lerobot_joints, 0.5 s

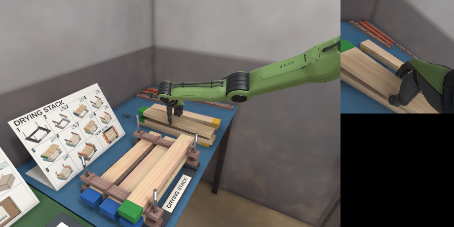R joints 32 45 38 -91 105, 371 -670 80, -2 -2 -100, -73 -68 3, 52, tips 15 13 124, 24 80 125, 6 80 126, -10 41 57. Torso joints 778. Base. Camera 678 149 609, -29 -82 -50, -95 32 3
{"j1.pos": 32.4, "j2.pos": 45.5, "j3.pos": 37.8, "j4.pos": -91.4, "j5.pos": 104.7, "grip.pos": 54, "thumb_x.pos": 15.1, "thumb_y.pos": 12.9, "thumb_z.pos": 124.5, "index_x.pos": 23.9, "index_y.pos": 79.7, "index_z.pos": 125.4, "middle_x.pos": 5.9, "middle_y.pos": 79.8, "middle_z.pos": 125.6, "ring_x.pos": -9.9, "ring_y.pos": 41.1, "ring_z.pos": 57.3, "t1.pos": 778.5, "forward.pos": 0.0, "left.pos": 0.0, "turn_left.pos": 0.0}

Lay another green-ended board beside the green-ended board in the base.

{"j1.pos": 32.6, "j2.pos": 49.7, "j3.pos": 54.2, "j4.pos": -101.3, "j5.pos": 93.9, "grip.pos": 39, "thumb_x.pos": 17.1, "thumb_y.pos": 41.5, "thumb_z.pos": 119.2, "index_x.pos": 22.8, "index_y.pos": 65.2, "index_z.pos": 123.4, "middle_x.pos": 5.4, "middle_y.pos": 65.2, "middle_z.pos": 122.2, "ring_x.pos": -9.8, "ring_y.pos": 41.5, "ring_z.pos": 56.6, "t1.pos": 778.6, "forward.pos": 0.0, "left.pos": 0.0, "turn_left.pos": 0.0}
